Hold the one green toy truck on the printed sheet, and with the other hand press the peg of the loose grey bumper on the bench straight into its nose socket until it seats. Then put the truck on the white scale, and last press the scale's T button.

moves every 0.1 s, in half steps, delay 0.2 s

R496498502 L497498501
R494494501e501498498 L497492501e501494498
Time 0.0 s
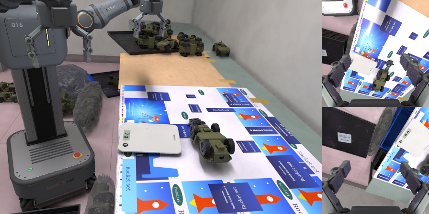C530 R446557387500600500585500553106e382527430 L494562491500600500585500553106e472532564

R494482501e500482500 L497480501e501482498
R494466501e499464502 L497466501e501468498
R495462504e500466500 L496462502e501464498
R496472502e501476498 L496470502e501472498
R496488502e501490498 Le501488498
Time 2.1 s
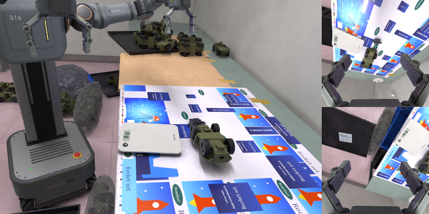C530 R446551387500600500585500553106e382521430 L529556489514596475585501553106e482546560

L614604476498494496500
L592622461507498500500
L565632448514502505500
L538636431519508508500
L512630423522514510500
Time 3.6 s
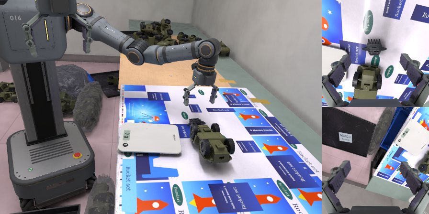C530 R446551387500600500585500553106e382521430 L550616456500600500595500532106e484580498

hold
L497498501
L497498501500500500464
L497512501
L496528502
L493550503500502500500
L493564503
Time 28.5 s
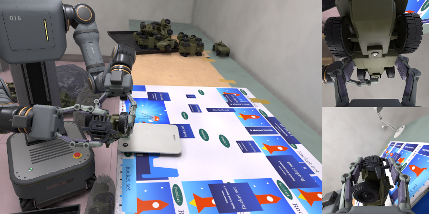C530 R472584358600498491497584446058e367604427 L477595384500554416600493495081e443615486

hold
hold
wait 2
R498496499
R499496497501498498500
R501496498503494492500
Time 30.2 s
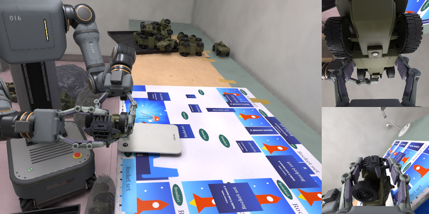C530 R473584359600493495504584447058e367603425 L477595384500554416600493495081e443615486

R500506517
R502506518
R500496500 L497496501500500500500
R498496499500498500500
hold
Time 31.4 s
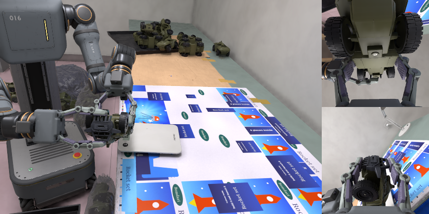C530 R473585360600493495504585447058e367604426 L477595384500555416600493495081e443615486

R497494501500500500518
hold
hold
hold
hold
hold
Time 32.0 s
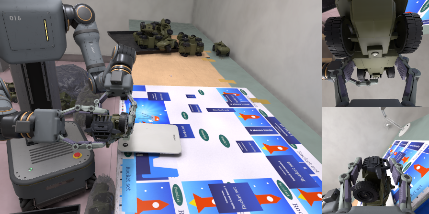C530 R473584360600493495504585447063e367603426 L477595384500555416600493495081e444615486

R497498501500500500530
R492494494
R483490486 L498498503
R473484476 L500504514
R467480470 L504514529503496499500
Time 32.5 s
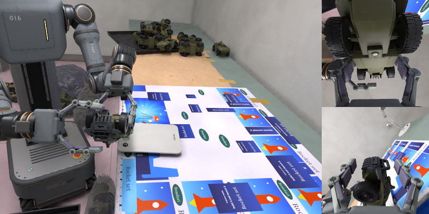C530 R473584359600493496504585447092e367603425 L477595384500555416600493495081e444615486

R469478471 L518526551509492501500
R477482477 L537532567516486501500
R485490487 L560538575520484502500
R493494495 L578538578523482501500
L588536577523482501500
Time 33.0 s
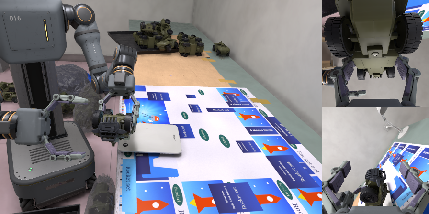C530 R467581354600493496504585447106e363602421 L479599390502557418600493498081e446617493

L587534575523482501500
L579532569520482502500
L570528560519482501500
L558528550516484501500
L546528539516486501500
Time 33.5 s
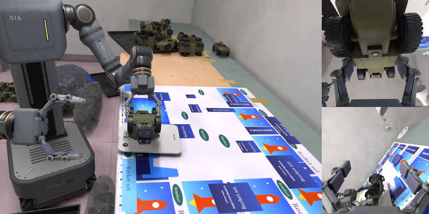C530 R466580353600493496504585447106e363601420 L498608409512572431599494511081e461614507

L530532528513488502500
L516532516512492501500
L504528508
L499520502
L497510501
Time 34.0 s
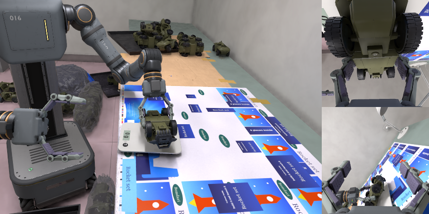C530 R466580353600493496504585447106e363601420 L508615417517579441598494521081e465612512

hold
hold
hold
L499498502
hold
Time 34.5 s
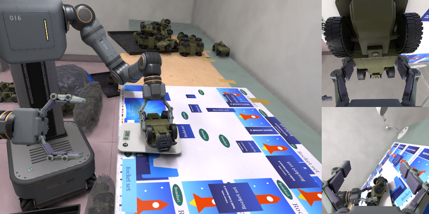C530 R466580353600493496504585447106e363601420 L509619417518580443597493521081e464613512

hold
hold
hold
hold
hold
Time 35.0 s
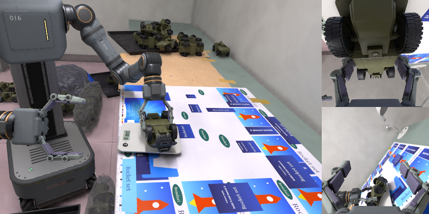C530 R466580353600493496504585447106e363601420 L509619417518580442598493521081e464613512

hold
L497498501500500500525
hold
hold
hold
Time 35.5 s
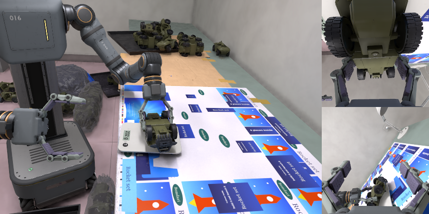C530 R466580353600493496504585447106e363601420 L509619417518580442597493521081e464613512

hold
L499496502
hold
hold
hold
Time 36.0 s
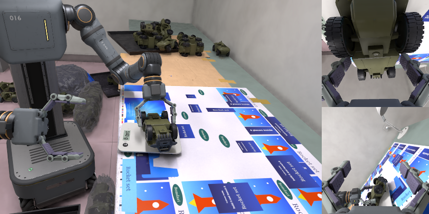C530 R466580353600493496504585447106e363601420 L509619417518580443598493521106e464613512

hold
hold
L497496501
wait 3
L495488507
L493478517
L490460529500498500500
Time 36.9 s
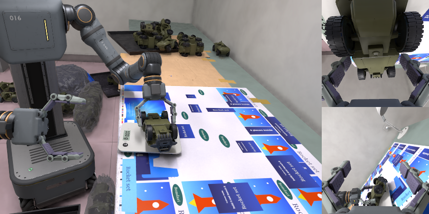C530 R466580353600493496504585447106e363601420 L509619417518580443598493521106e464613512

L484448537502496501500
L470440533501488506500
L454442521502480511460
L431452498501474516460
L413468474500470517460
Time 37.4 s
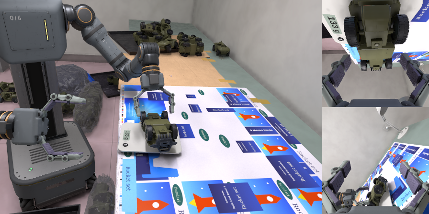C530 R466580353600493496504585447106e363601420 L506610423519580443597494524106e468610517

L404488456502470518460
L407506448502470518460
L424524445505468518460
L443538449507468515460
L467548453510466514460
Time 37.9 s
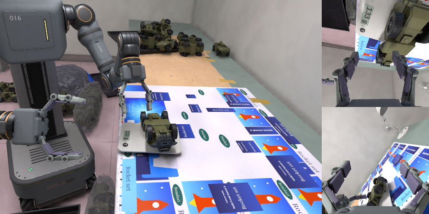C530 R466580353600493496504585447106e363601420 L490604419521583448590505543076e453616498

L485552458511468512461
L498554467511466512500
L503556475512468511500
L504554483510470510500
L504550491509476508500
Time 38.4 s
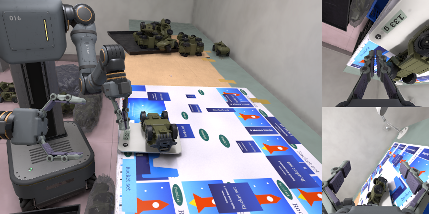C530 R466580352600493495504585447106e363601420 L481616407523589460573511567000e433616482

L502544497507484505500
L502538501503492502500
L499528502
L499518502
L499510502
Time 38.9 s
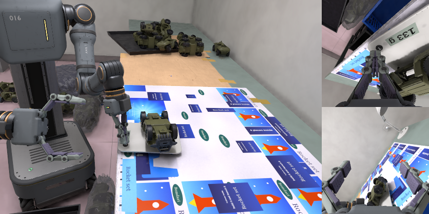C530 R466580352600493496504585447106e363601420 L482627405523593471560510579000e431615481

L499508502
L499508502
L499510502
hold
L499508502
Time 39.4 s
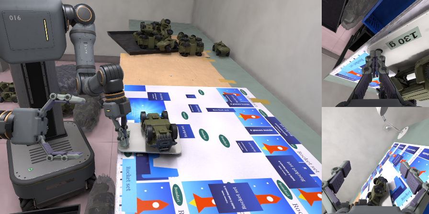C530 R466580353600493496504585447106e363601420 L482629405524592470560510579000e430616482

L499494502
L496474502502500501540
R499498502 L493446500500500500540
L487424498500500500540
L485424497500500500540
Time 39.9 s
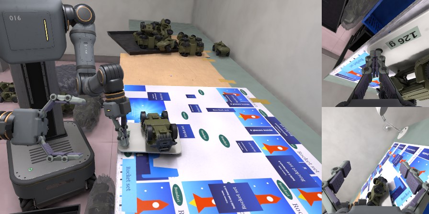C530 R466581352600493496504585447106e363601420 L482628405523593471560510579000e431616481

L487440498500500500540
L493466500500500500540
L497484501500500500540
L499494502500500500540
L499498502500500500540
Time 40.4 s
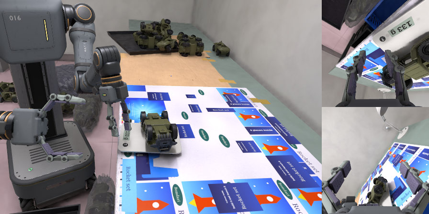C530 R466580352600493496504585447106e363601420 L479615404524593471560510579052e431611475

hold
hold
hold
hold
hold
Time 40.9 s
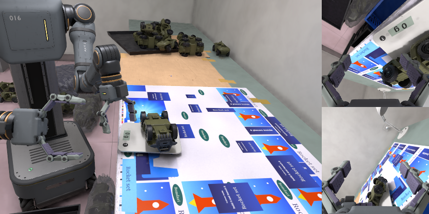C530 R466580352600493496504585447106e363601420 L479614404524593471560510579106e431611475

hold
hold
hold
hold
hold
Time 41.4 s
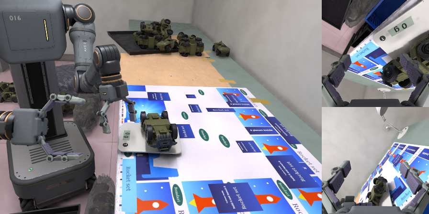C530 R466580352600493496504585447106e363601420 L479614404523593471560510579106e431611475

hold
hold
hold
hold
hold
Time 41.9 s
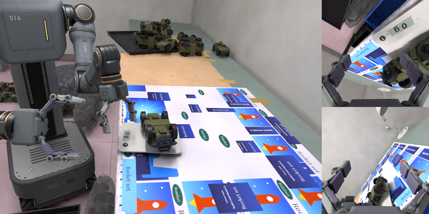C530 R466580352600493496504585447106e363601420 L479614404523593471560510579106e431611475

done
